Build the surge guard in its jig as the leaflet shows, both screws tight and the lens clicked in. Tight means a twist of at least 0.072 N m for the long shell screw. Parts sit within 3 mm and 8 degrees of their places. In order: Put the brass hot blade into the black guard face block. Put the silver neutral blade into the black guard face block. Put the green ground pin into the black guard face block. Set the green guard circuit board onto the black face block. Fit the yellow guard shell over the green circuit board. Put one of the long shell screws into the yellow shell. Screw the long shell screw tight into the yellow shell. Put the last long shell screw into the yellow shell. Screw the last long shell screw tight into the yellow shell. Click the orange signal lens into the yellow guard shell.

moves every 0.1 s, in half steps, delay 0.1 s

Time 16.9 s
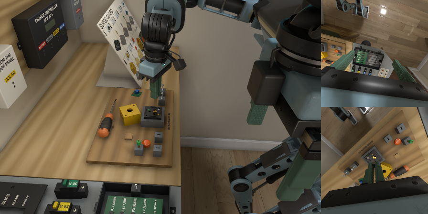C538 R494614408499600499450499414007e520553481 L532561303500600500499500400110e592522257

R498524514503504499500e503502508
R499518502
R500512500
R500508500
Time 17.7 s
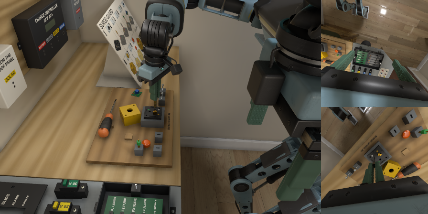C538 R494620413499600500446500416007e521555484 L532561303500600500499500400110e592521257

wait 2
R498502499498500499500
R499506497
R500506500
R502508501
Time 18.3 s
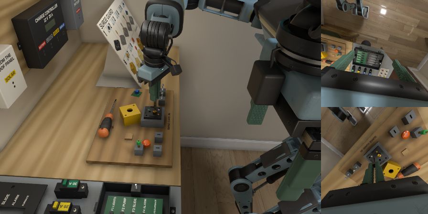C538 R494621412500600500446499416007e521555484 L532561303500600500499500400110e592521257

R500510500
R500510500
R500510500
R500512500
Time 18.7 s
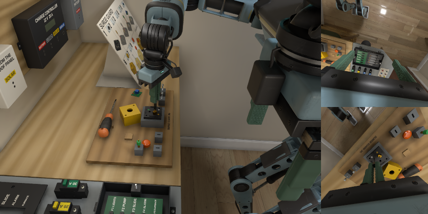C538 R494623412500600500446500416007e521556484 L532561303500600500499500400110e592521257

R500510500
R500510500
R500510500
R500510500
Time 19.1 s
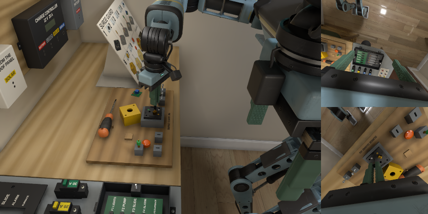C538 R494625412500600500446499416007e521558484 L532561303500600500499500400110e592521257

R500510500
R500512500
R500512500
R500510500
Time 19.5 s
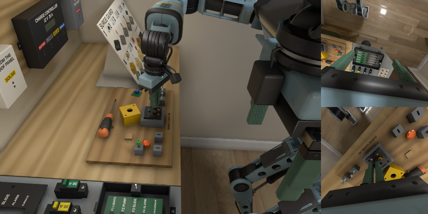C538 R494628412500600500446499416007e520559484 L532561303500600500499500400110e592521257

R500510500
R500510500
R500510500
R500508500
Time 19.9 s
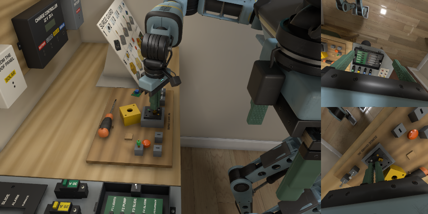C538 R494630412500600500446500416007e520560483 L532561303500600500499500400110e592521257

hold
hold
R500502500500500500510
R500496500500500500508
R500480500
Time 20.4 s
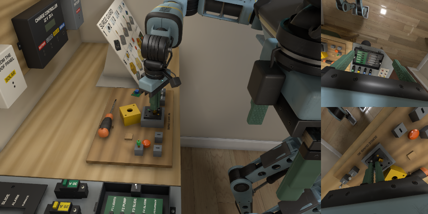C538 R494631412499600500446499416009e520561483 L532561303500600500499500400110e592521257

R497462497
R494452480500494500500
R488450457500486500500
R480460434500476500500
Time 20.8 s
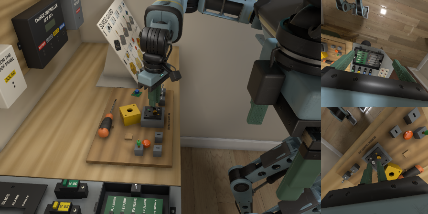C538 R493624411499600500447499415015e520558482 L532561303500600500499500400110e592521257

R474472416500468500500e480484418
R475482410500464500500e481494410
R475488410500464500500e485506408
R475498410500466500500e491508404
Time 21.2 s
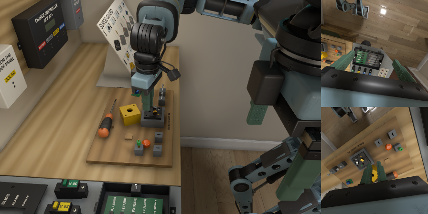C538 R488617393500600500468499405015e516555465 L532561303500600500499500400110e592521257

R474506411499466502500
R479518429499474502500
R487530455500484500500
R492528479
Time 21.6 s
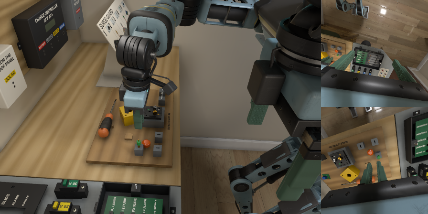C538 R483618375500600500491500400015e515558445 L532561303500600500499500400110e592521257

R496522494499498502500
R500514500
R500508500
hold
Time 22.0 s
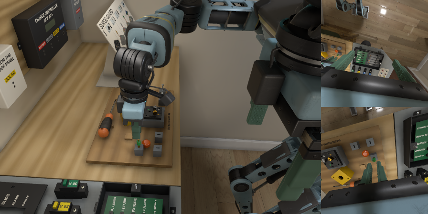C538 R482623372500600500495500400015e515561442 L532561303500600500499500400110e592521257

hold
hold
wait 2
R501518503500500500507
R501532503
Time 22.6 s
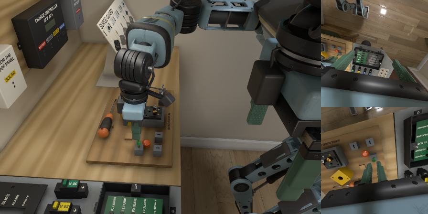C538 R482624372499600499495499400015e515561442 L532561303500600500499500400110e592521257

R502534501
R500528500
R500516500
hold
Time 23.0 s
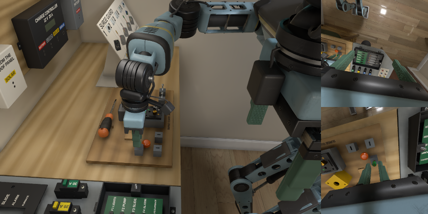C538 R482630372500600500495499400022e515565442 L532561303500600500499500400110e592521257

hold
hold
R500500500500500500478
hold
hold
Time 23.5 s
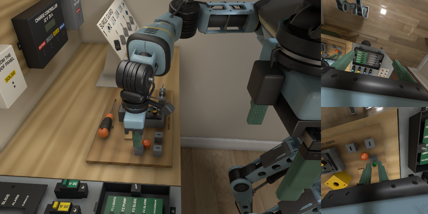C538 R482631372500600499495499400012e515565442 L532561303500600500499500400110e592521257

hold
R500494500
R500484500
R500470500
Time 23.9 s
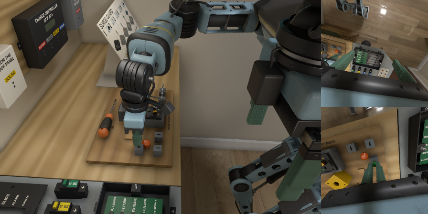C538 R482630372500600499495499400010e515565442 L532561303500600500499500400110e592521257

R500458500
R500450509
R504450526
R507456547499500497500
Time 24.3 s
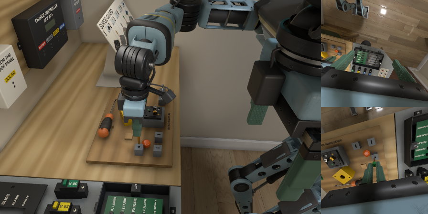C538 R482620374499600499495499400010e515560443 L532561303500600500499500400110e592521257

R512466571
R514476581
R516484586
R516494586e514486585
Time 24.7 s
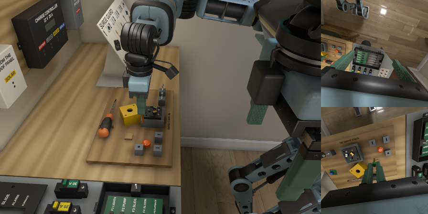C538 R485613389500600499495499400010e515556459 L532561303500600500499500400110e592521257

R515502588
R514512576
R510520555
R507526529
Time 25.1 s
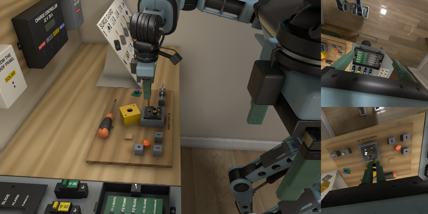C538 R488615407500600499495499400010e519554477 L532561303500600500499500400110e592521257

R502524510
R499518502
R500510500
R500506500
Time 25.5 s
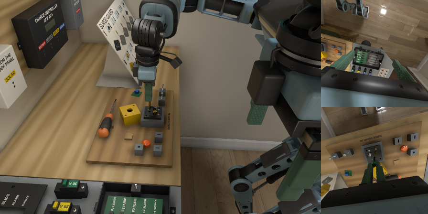C538 R489619410500600499495499400010e519557480 L532561303500600500499500400110e592521257

hold
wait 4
R500502500
R499504497
R499504497
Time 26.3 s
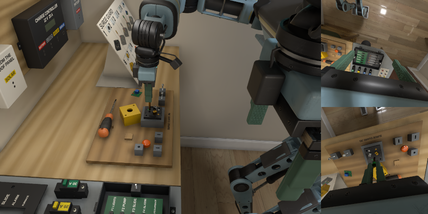C538 R489620410500600499495499400010e519558480 L532561303500600500499500400110e592521257

R498506499
R500508500
R500510500
R500510500
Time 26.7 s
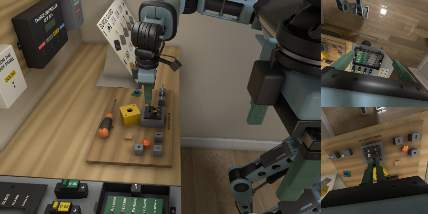C538 R488621409500600499495499400010e519558480 L532561303500600500499500400110e592521257

R500512500
R500512500
R500510500
R500510500
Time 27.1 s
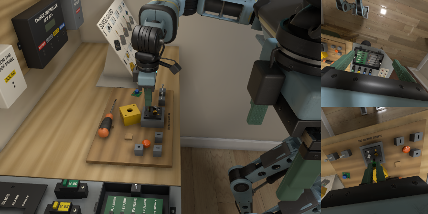C538 R488624409500600499495499400010e519560480 L532561303500600500499500400110e592521257

R500512500
R500512500
R500510500
R500510500
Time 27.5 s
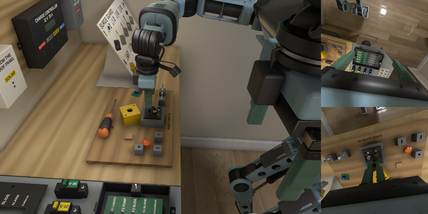C538 R488626409500600499495499400010e519561480 L532561303500600500499500400110e592521257

R500512500
R500512500
R500510500501498498500
R500510500
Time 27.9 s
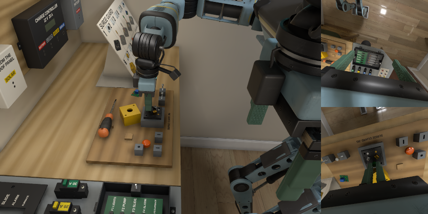C538 R488629409500600499495499400010e519562480 L532561303500600500499500400110e592521257

R500512500500500500500
R500510500
hold
hold
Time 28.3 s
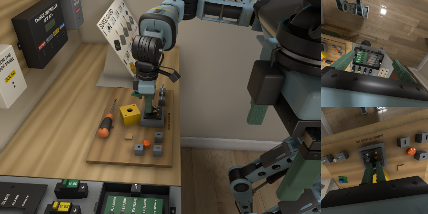C538 R488630409501600499495499400010e519563479 L532561303500600500499500400110e592521257

hold
R500502500500500500510
R500498500500500500509
R500480500
R498462504
